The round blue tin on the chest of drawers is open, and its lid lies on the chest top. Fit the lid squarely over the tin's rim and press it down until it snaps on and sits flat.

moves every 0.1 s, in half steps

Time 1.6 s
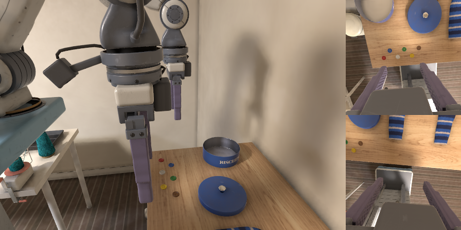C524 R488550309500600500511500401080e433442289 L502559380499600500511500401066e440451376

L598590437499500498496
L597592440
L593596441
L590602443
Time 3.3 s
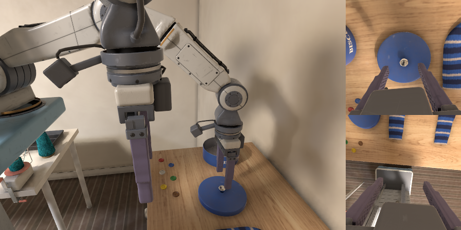C524 R488550309500600500511500401080e433442289 L532601360500600500511500401054e473494365

L497552499
L499550498500500500495
L500538500
L500528500
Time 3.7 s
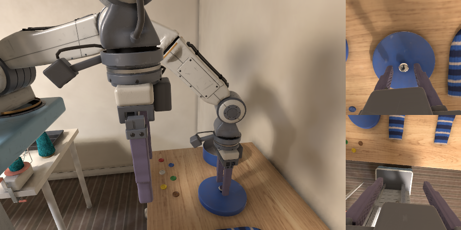C524 R488550309500600500511500401080e433442290 L532609360500600500511500401041e475500365

L500516500
L500508500
hold
L500500500500500500495
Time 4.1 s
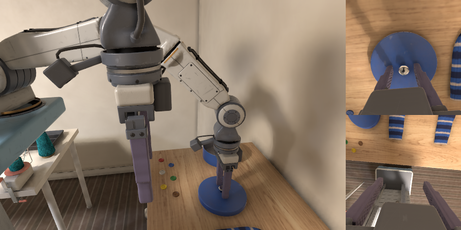C524 R488550309500600500511500401080e433442290 L532611360500600500511500401041e475501365

L500500500
hold
L500502500
L500502500500500500464
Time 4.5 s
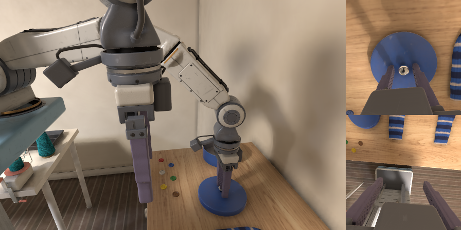C524 R488550309500600500511500401080e433442290 L532611360500600500511500401036e475501365

hold
hold
hold
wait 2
L500484500
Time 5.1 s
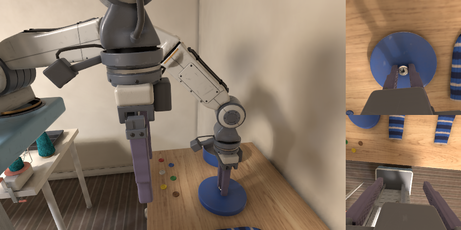C524 R488550309500600500511500401080e433442289 L532611360500600500511500401020e475501365

L501464502
L501436508
L503418520
L511416551
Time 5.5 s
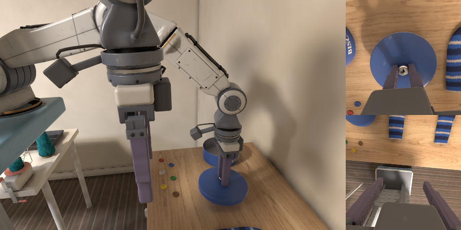C524 R488550309500600500511500401080e433442290 L532601362500600500511500401020e473495366

L517426585
L523444613
L526462625
L528476631
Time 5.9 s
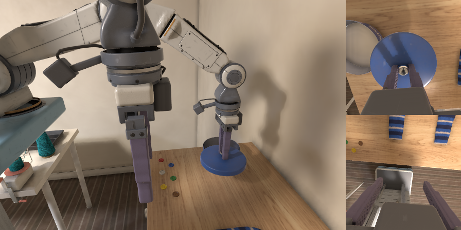C524 R488550309500600500511500401080e433442290 L536592380500600500511500401020e472491375

L528490631
L525500623
L522508609
L518516587
